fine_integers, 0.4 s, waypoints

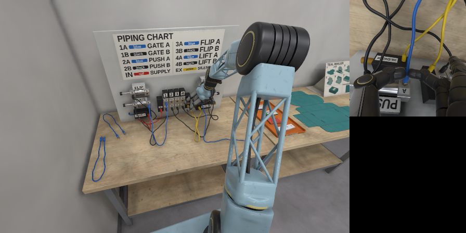R 805 -236 147, 39 1 -92, -6 100 -1, 1, tips 0 -15 157, 30 102 173, 0 9 159, -30 101 173. Base. Head -16 40. Camera 22 179 749, 74 -21 -64, -28 -96 0
80511,-23576,14708,-826,27437,-17,116,0,-1498,15750,3034,10215,17302,0,948,15948,-3034,10148,17322,0,0,0,-2810,6981

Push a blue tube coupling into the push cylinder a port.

81050,-23600,15242,-869,27431,2,0,0,168,14685,3034,9650,17580,0,-1602,14169,-3034,9437,17569,6,-1,1,-2815,6983
